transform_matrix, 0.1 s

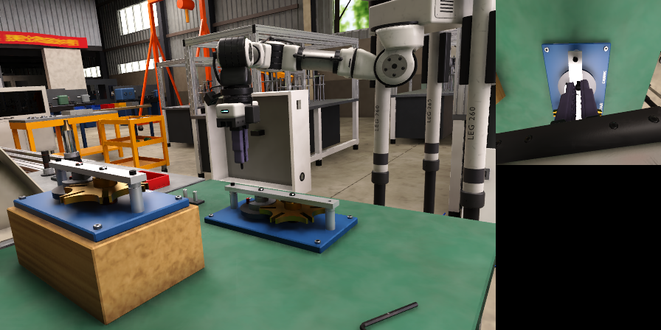R 730 -7 938, 1 0 -100, -83 -56 -1, 8. Base. Camera 1079 691 1091, -45 -87 -22, -88 47 -7
matrix: 0.564 -0.826 0.010 0.730 -0.826 -0.564 -0.003 -0.007 0.008 -0.007 -1.000 0.938; gripper: 0.008
base: 0.000 0.000 0.000

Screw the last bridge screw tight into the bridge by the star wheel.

matrix: 0.857 -0.515 0.003 0.712 -0.515 -0.857 0.000 0.042 0.002 -0.001 -1.000 0.940; gripper: 0.000
